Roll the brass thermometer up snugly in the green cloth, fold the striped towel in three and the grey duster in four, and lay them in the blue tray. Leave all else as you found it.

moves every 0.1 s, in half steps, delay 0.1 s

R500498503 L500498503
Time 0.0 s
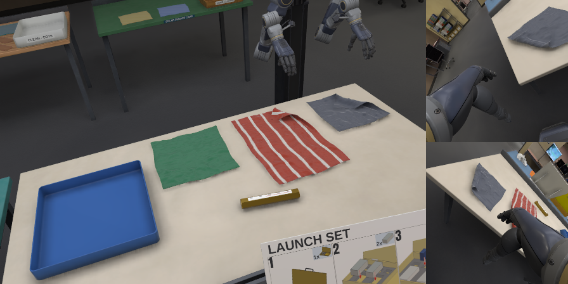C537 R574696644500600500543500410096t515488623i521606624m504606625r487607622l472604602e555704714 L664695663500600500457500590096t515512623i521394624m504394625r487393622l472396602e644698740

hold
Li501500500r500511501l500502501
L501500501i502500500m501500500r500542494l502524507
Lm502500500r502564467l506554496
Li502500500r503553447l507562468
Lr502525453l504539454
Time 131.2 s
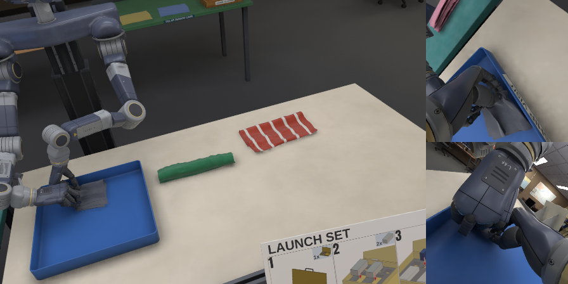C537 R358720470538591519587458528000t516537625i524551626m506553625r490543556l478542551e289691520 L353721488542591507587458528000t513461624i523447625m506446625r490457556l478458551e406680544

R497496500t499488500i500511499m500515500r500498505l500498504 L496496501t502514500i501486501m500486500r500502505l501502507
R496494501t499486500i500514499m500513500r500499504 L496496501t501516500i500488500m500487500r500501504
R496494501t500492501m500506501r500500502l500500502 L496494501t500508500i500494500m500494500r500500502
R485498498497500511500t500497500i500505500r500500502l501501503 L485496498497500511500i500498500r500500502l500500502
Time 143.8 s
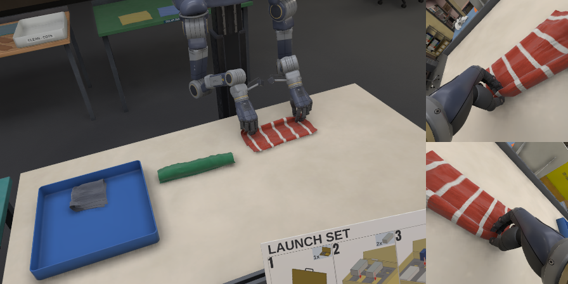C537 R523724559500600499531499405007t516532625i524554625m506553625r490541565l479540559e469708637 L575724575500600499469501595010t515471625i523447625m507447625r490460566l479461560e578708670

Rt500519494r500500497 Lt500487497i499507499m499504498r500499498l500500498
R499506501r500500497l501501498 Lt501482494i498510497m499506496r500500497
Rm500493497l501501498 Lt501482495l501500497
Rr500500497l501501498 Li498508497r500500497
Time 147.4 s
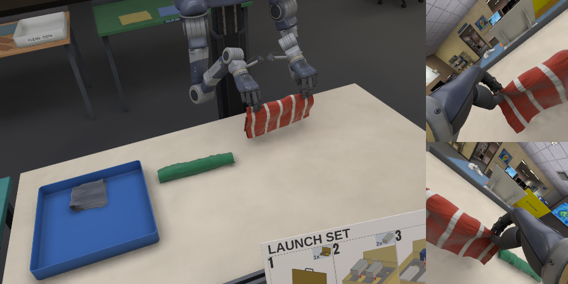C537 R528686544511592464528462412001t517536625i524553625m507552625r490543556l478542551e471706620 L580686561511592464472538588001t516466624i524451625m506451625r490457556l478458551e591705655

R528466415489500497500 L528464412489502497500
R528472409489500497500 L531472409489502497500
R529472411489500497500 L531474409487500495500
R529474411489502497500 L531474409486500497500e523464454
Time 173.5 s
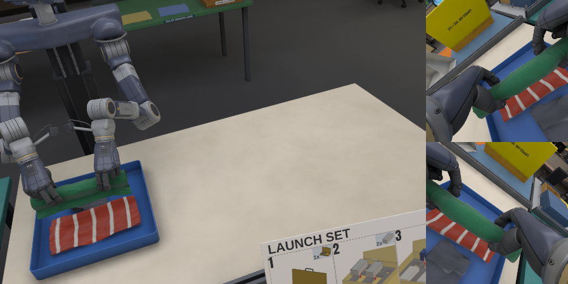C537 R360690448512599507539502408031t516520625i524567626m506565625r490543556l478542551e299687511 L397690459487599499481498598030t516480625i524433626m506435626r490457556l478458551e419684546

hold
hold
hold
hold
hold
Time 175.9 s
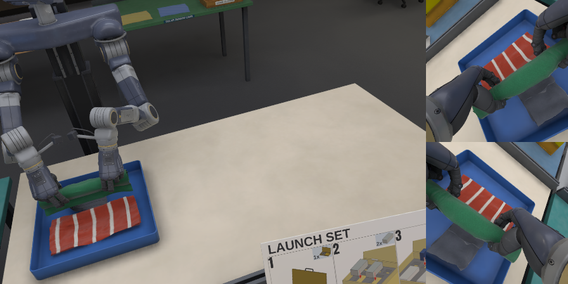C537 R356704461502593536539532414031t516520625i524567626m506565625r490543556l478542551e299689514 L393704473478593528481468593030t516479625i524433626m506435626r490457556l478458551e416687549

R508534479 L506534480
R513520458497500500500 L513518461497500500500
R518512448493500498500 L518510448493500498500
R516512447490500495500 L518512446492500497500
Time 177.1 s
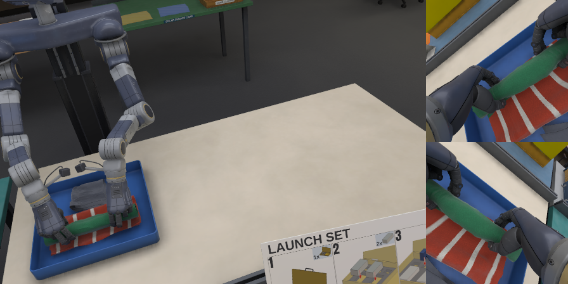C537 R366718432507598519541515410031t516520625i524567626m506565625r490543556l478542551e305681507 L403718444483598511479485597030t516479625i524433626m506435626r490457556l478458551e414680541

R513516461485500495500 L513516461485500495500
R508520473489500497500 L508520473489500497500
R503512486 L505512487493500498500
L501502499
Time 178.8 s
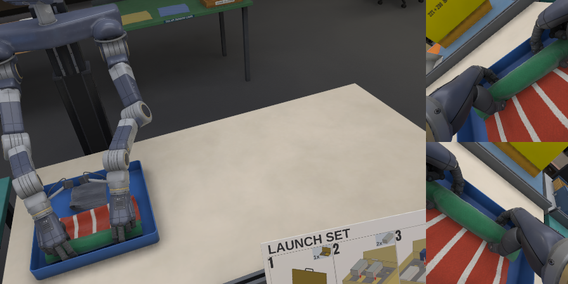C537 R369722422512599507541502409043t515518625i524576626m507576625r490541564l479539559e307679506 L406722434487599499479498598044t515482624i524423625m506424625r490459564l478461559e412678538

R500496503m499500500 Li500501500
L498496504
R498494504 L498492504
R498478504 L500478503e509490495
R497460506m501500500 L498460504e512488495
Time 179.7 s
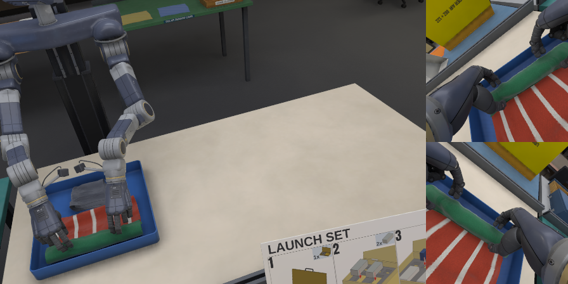C537 R368710425512599507541502409042t515518625i524576626m507575625r490541566l478539560e306679506 L405710437487599499479498598042t515482625i524424625m506425625r490459566l478461560e416678539

R476442568 L476442568
R477442570 L476442568
R479444568 L476442568
R480444567 L477444567
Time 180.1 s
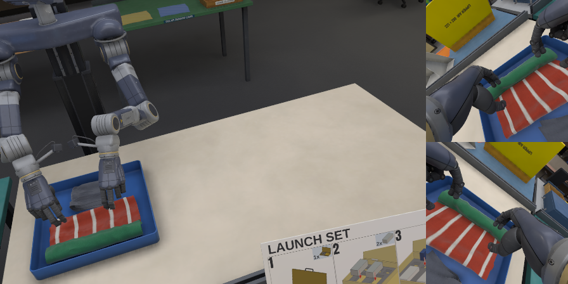C537 R363697439512599506541501409042t515518625i524576626m507575625r490541566l478539560e301685510 L400697451487599498479499598042t515482625i524424625m506425625r490459566l478461560e418683545

R480450561 L482450560
R482460549 L485460549
R490478528 L490476528
R498492510 L495492510
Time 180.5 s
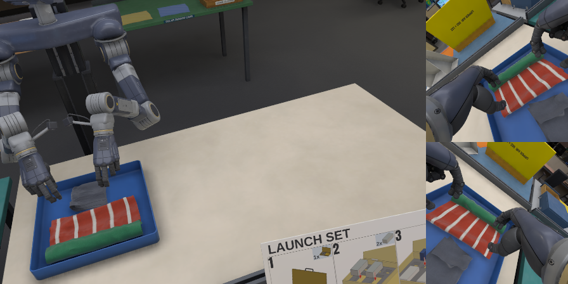C537 R359686452512599506541501409042t515518625i524576626m507575625r490541566l478539560e299687511 L396686464487599499479499598042t515482625i524424625m506425625r490459566l478461560e418684547

hold
hold
hold
hold
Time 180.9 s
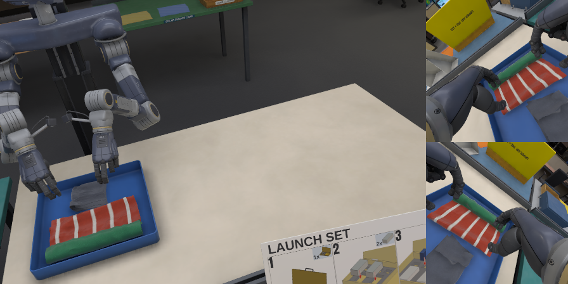C537 R359685453512599507541502409042t515518625i524576626m507575625r490541566l478539560e299686511 L396685465487599499479498598042t515482625i524424625m506425625r490459566l478461560e418684547

hold
hold
hold
hold
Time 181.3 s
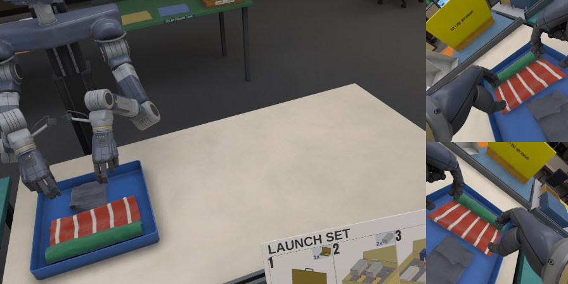C537 R359685453512599507541502409042t515518625i524576626m507575625r490541566l478539560e299686511 L396685465487599499479498598042t515482625i524424625m506425625r490459566l478461560e418684547

hold
hold
hold
hold
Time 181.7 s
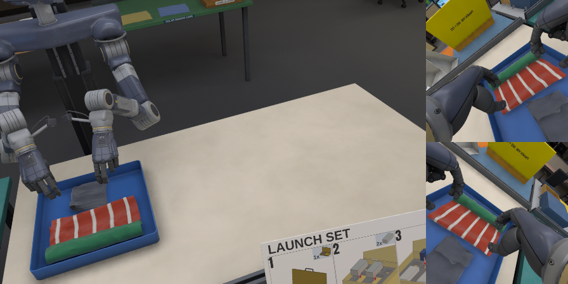C537 R359685453512599507541502409042t515518625i524576626m507575625r490541566l478539560e299686511 L396685465487599499479498598042t515482625i524424625m506425625r490459566l478461560e418684547

done
